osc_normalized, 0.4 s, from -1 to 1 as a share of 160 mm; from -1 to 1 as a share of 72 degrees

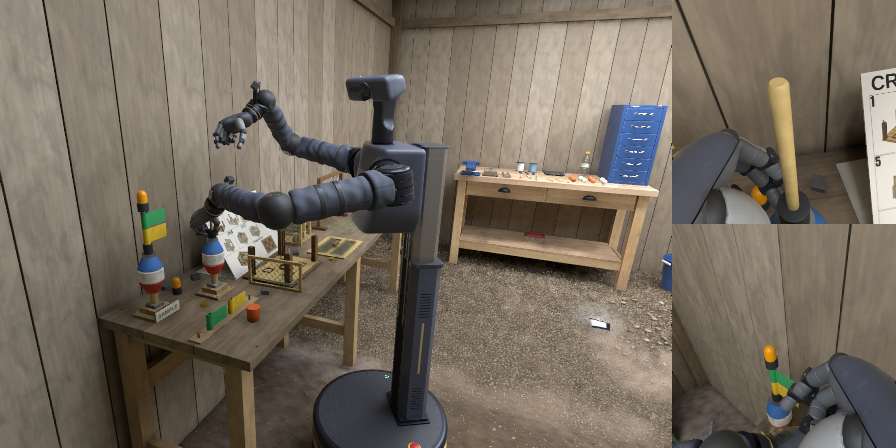R 539 -56 1295, 5 64 -77, 100 -8 0, 33, tips 15 14 124, 15 79 125, 7 44 74, -10 40 66, -21 39 60. L 620 -90 994, -16 -47 -87, -95 31 0, 19, tips 15 -29 124, 24 -63 125, 5 -62 125, -9 -40 61, -21 -39 55. Base. Camera 376 1264 1428, -14 -95 -29, -99 14 2

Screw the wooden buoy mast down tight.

[0.000, 0.000, 0.000, 0.000, 0.000, 0.000, 0.31, 0.000, 0.000, 0.000, 0.000, 0.000, 0.000, 0.000, 0.000, 0.000, 0.000, 0.000, 0.000, 0.000, 0.000, 0.000, 0.011, -0.007, 0.004, -0.001, 0.000, -0.328, 0.94, 0.000, 0.000, 0.000, 0.001, 0.002, -0.006, 0.000, 0.000, 0.000, 0.000, -0.003, -0.008, -0.002, -0.006, -0.008, 0.000, 0.000, 0.000]
